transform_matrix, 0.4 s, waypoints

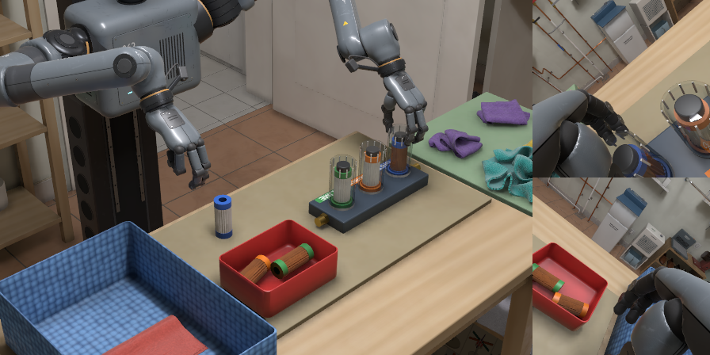R 537 -207 1077, 0 0 -100, 100 0 0, 48, tips 17 14 123, 26 79 125, 6 79 125, -13 40 67. L 591 347 980, -1 -1 -100, -100 3 1, 50, tips 17 -13 124, 26 -79 125, 6 -80 124, -13 -42 57. Base. Camera 1738 -1018 1990, -64 54 -54, 65 76 -1
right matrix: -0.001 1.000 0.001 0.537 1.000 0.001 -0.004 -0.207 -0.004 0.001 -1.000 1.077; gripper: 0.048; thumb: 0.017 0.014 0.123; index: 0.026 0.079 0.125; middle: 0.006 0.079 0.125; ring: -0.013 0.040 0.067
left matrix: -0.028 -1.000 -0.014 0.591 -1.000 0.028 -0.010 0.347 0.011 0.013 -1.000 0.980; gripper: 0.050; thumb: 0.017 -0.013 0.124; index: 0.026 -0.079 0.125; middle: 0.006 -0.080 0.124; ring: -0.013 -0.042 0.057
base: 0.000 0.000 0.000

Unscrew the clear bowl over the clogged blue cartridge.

right matrix: -0.001 1.000 0.002 0.537 1.000 0.001 -0.004 -0.206 -0.004 0.002 -1.000 1.078; index: 0.027 0.079 0.125; ring: -0.013 0.040 0.066
left matrix: 0.685 -0.728 -0.008 0.592 -0.729 -0.685 -0.009 0.349 0.001 0.011 -1.000 0.981; gripper: 0.035; thumb: 0.018 -0.033 0.121; index: 0.025 -0.068 0.123; middle: 0.006 -0.070 0.122
base: 0.000 0.000 0.001
